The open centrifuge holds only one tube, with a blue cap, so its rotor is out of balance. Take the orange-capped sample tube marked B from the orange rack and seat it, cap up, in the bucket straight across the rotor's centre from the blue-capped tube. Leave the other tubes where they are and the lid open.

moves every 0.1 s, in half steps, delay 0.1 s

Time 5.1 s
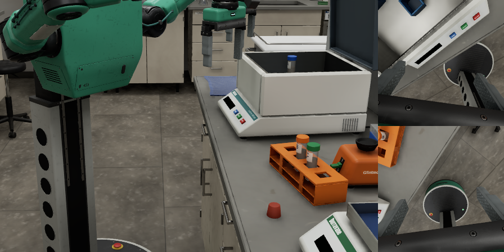C520 R519575566499600501434500425110e429532549 L542583695499600500433499426110e525531787

R496498501 L496498501
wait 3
R496498499
hold
L494500509500500500479
L489504535
L485506548
L488504531e488522521
L494500509e474458503
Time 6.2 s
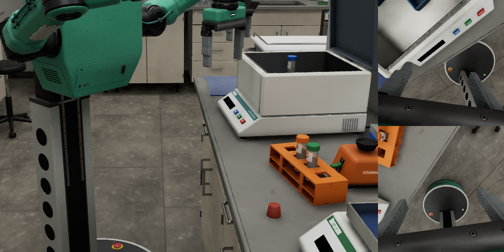C520 R519575566499600501433500425110e429532549 L541584701499600499433499426089e524541793

Le467432496
Le468436492
L495498505500500500479e466444494
L489506535e453472520
L480514565e431494544
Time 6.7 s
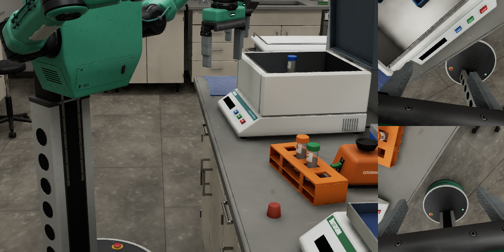C520 R519575565499600501433500425110e429532549 L540584702499600500433499426068e514527794

L481512559e457526541
L487502527e509558525
L495500503e545578509
Le551582502
Le546578497
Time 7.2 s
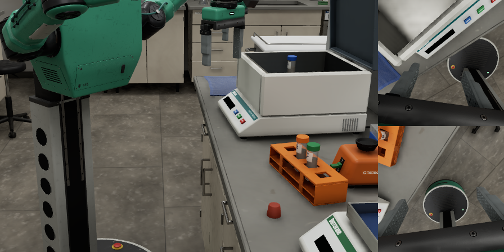C520 R520575566499600501433500425110e429532549 L538586711499600499433499426068e514542801

Le544576493
Le541572490
Le536564489
L496500501e532554486
Le524542489
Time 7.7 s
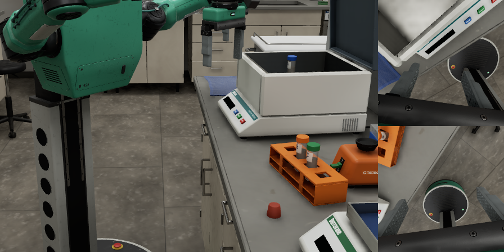C520 R519575566499600501434500425110e429532549 L538586711500600499433499426068e522558799

L498500500500498500500e518532490
L496498501e516528491
R496498501 Le516526491
L496498501
Le513516493
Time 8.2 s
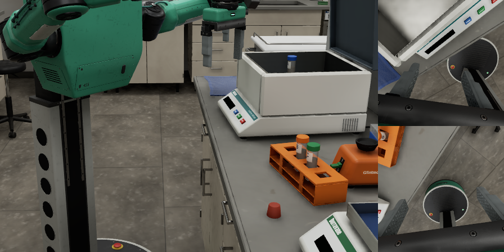C520 R519575566499600501433500425110e429532549 L538586711500600499433499425068e525564798

hold
Le513514491
hold
Le509512494
hold
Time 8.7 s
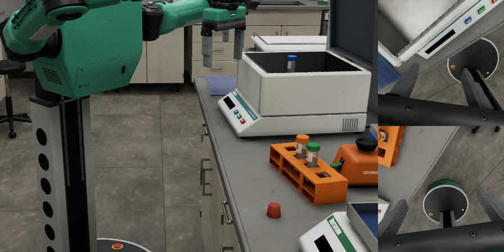C520 R519575566499600501433500425110e429532550 L538586711500600500433499426068e526567797

hold
Re504502499 Le507510495
L496500499
hold
Re506502501 Le507510495
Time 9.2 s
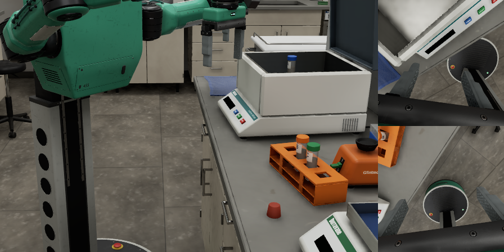C520 R520575566499600501434500425110e429533549 L538586711500600500433500426068e527569796

hold
hold
hold
Le504508497
Le505506497
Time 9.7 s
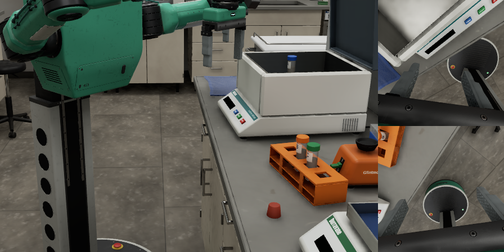C520 R519575566499600501434500425110e429533549 L538586711500600500433500426068e528570796

L496498501500500500479
Re504504501 L489506518e489522508
L480516543e463534530
L474526544e454534538
L475526519e473512520
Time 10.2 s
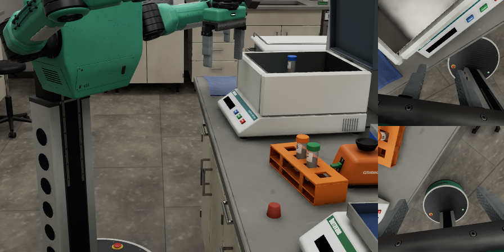C520 R520575566499600501434500425110e429533549 L536589717500600500433500425047e521576801

L485520474
L496516438500496500500
L503510412
L508502398500494500500
L513490393500494500500
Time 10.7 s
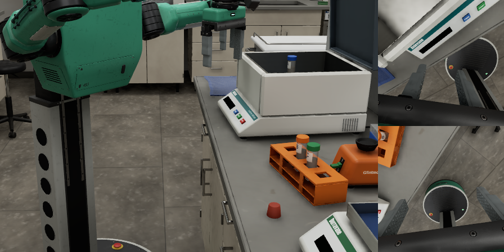C520 R520575566499600501433500425110e429533549 L535594701500600500435500424047e534568790

L519480390e578444401
L525470389498496498500
L529462390500494498500
L534458391500494500500
L535456391498494500500
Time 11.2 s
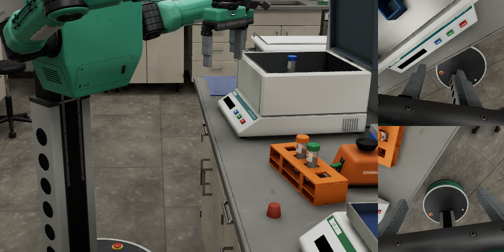C520 R519575566499600501433500425110e429533549 L541587675500600501439500421047e551554762

L539458388498496498500
L541460388500496498500e526458387
L542464384500494498500e518458386
L545470379
L546482375498496498500
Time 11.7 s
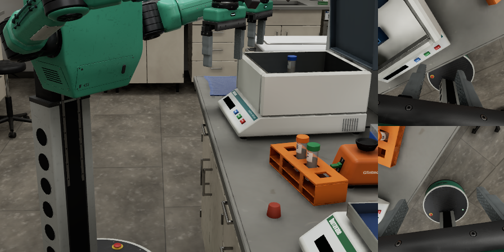C520 R519575566499600501433500425110e429533549 L553577642499600501443500418047e558544733

L546494373500494498500
L544506373500494498500e495492373
L542518373498494498500e487496374
L541528378498496498500
L538540382500496498500
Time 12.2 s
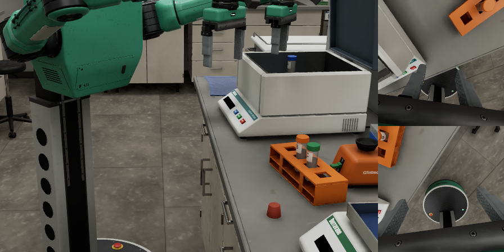C520 R519575566499600501434500425110e429533549 L564579611499600500447500415047e556543700

L535552391500494498500
L532564402499494496500
L527574419497496496500
L521582433498496498500e469544416
L518584447500494498500e470550429
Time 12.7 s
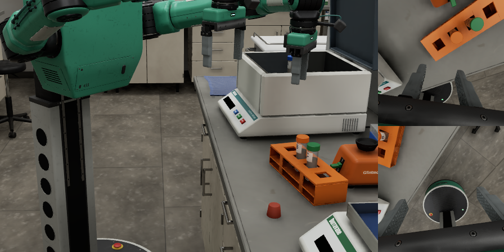C520 R519575565499600501434500425110e429532549 L572596584499600500450500413047e548552673

L514580458500494498500
L509570474
L506554487
L501530496
L500510502
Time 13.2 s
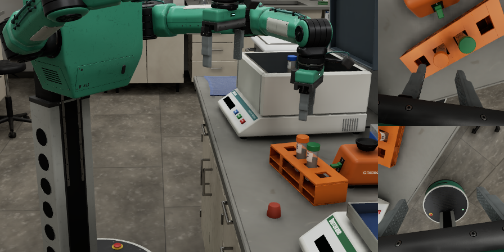C520 R519575565499600501434500425110e429532549 L575614575500600501453500412047e544562664

hold
hold
hold
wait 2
L497496505
hold
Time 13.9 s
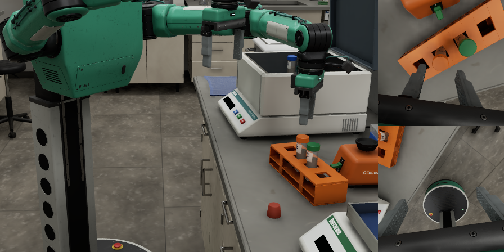C520 R519575566499600501433500425110e429532549 L575615575500600500453500412047e545562665

hold
hold
L491512504
L485528505
L487544505
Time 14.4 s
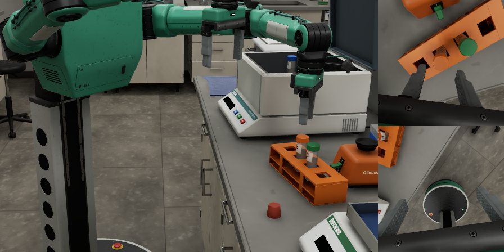C520 R519575566499600501434500425110e429532549 L573618576500600500453500412047e546563666

L493548504
L495550503
L498544502
L498536502
L496528503e496514493
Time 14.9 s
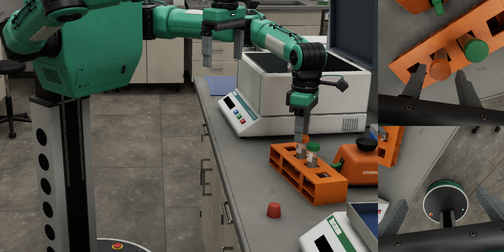C520 R519575566499600501434500425110e429532549 L573630576500600500453500412047e546570666

L496514503
hold
L498498502
hold
L498498502500500498460
L498498502500500498460
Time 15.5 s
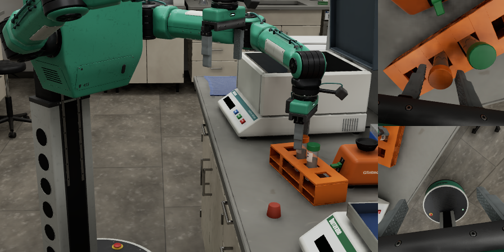C520 R519575566499600501433500425110e429532549 L573632576500600500453500412047e546570666

L496496503500500500460
L496496503500500500490
L498494502500500500490
L498480502500500500490
L496462503
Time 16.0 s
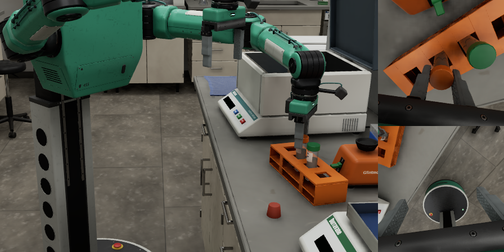C520 R519575566499600501433500425110e429532549 L573632576500600500453500412032e546570666

L496442503
L498424502
L498408500
L496396503e485450487
L498392511e486444493
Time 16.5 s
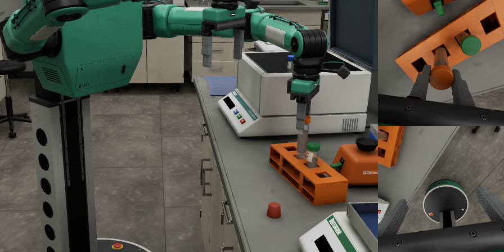C520 R519575566499600501433500425110e429532549 L573611576500600500453500412032e545560666

L502388520500498500500e490446500
L506392540500496500500e502452520
L512402559500494500500e512456542
L515418577500492502500e521464557
L518432588500492502500e527474572
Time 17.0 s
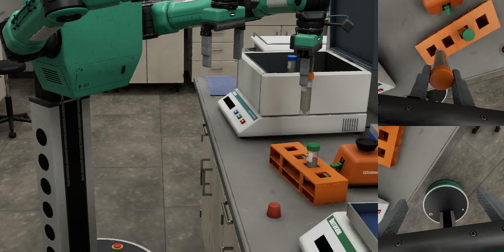C520 R519575566499600501434500425110e429533549 L576584587500600500457500410032e548546676

L519446598500492500500e531480584
L523456604500494500500e528486590
L522466610500494502500e526492591
L522474610500492502500e522498589
L522482610500492500500e518502592
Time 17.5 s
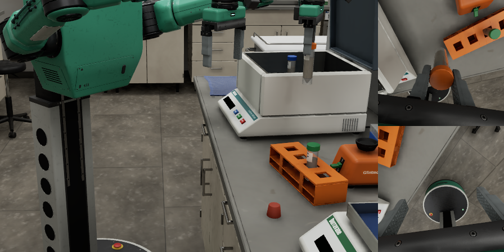C520 R519575566499600501433500425110e429533549 L581574612500600500462500408032e556542703

L524486611500494500500e514506591
L524490611502494500500e509512588
L522494612502492500500e505512587
L522496610500492500500e501512586
L522498612500494502500e495512587
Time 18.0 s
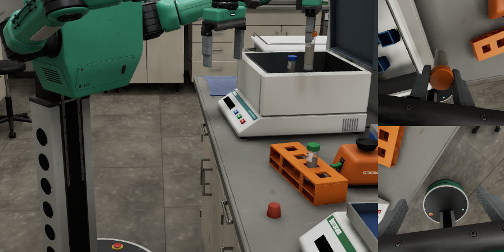C520 R520575566499600501434500425110e429533549 L589572641501600500468500405032e558545729

L522502612500494502500
L522506610502492500500
L521522604502492500500
L517540597500494500500
L512562573
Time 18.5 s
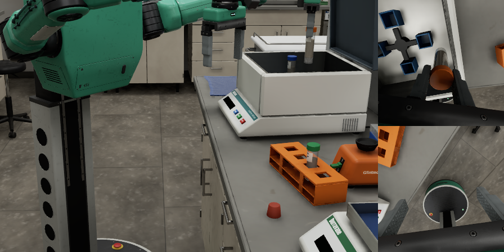C520 R519575566499600501434500425110e429533549 L595576670500600500474500403032e555552752

L507574547
L502564522502500500500
L499544504e498510509
L496522499
hold
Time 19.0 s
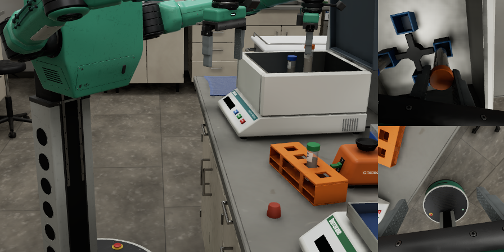C520 R520575566499600501434500425110e429533549 L598592679500600500475500403032e553557759

hold
hold
hold
hold
L495496497
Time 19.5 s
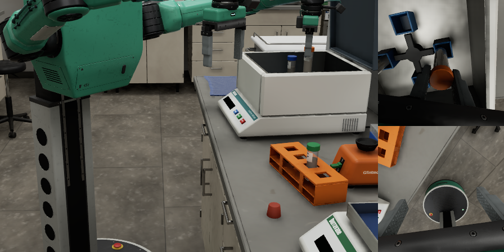C520 R520575566499600501434500425110e429533549 L597592679500600500475500403032e553557759

L495496495
hold
hold
hold
L495502497
L493508493
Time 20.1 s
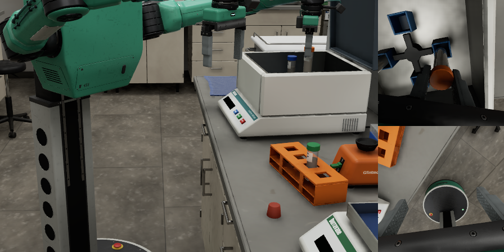C520 R519575566499600501433500425110e429533549 L597592678500600500475500403032e553557759

L493516495
L496522499
L498530500
L498536500
L496540501
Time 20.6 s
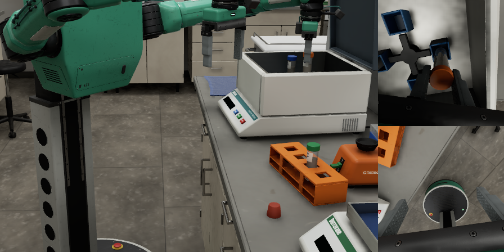C520 R520575566499600501434500425110e429533549 L597600677500600500475500403032e553560759

L496536501
L496530501
L496522501
L496512501
hold
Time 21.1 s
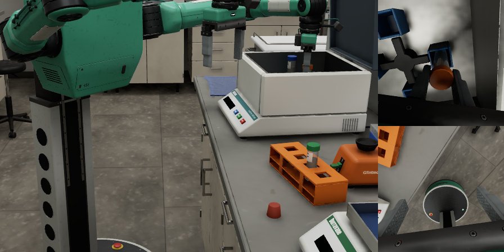C520 R520575566499600501434500425110e429533549 L597608677500600500475500403032e553562760

hold
L498496498
hold
L496496499500500500523
L496496501
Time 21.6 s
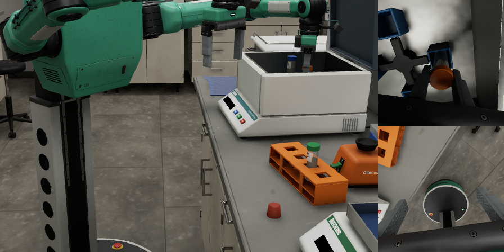C520 R520575566499600501434500425110e429533549 L597608677500600500475500403038e553562760

hold
hold
L498490500
L498474500
L496450499e504480487
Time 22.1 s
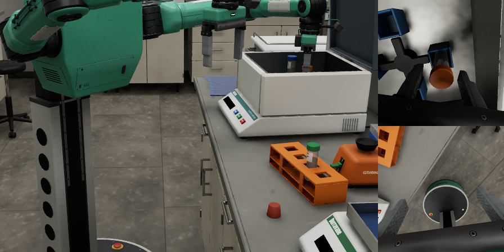C520 R520575566499600501434500425110e429533549 L597605677500600500475500403055e553562760

L496426499e503472485
L496410499
L496406499
L496418499
L496440501
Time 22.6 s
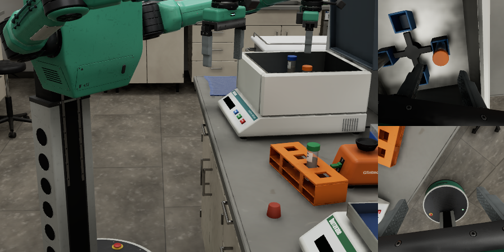C520 R519575566499600501433500425110e429533549 L597583677500600500475500403055e554555757

L496464499
L498482500
L498494500
hold
hold
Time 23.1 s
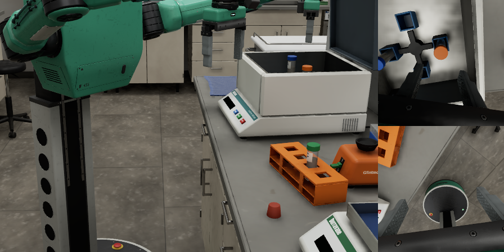C520 R520575566499600501434500425110e429533549 L597580677500600500475500403055e554554756

hold
hold
L496498501
hold
hold
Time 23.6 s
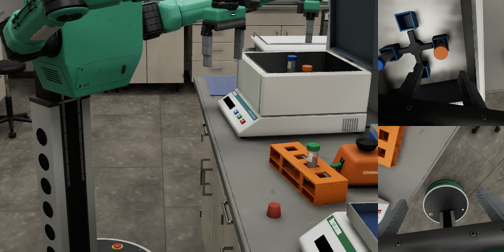C520 R519575566499600501434500425110e429533549 L597580677500600500475500403055e554554756

hold
hold
hold
hold
hold
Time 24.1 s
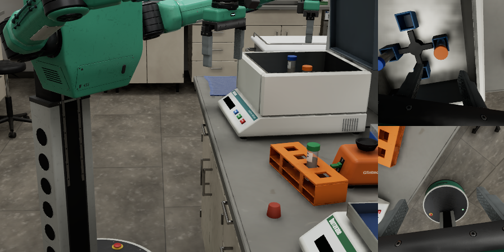C520 R520575566499600501434500425110e429533549 L597580677500600500475500403055e554554756

done
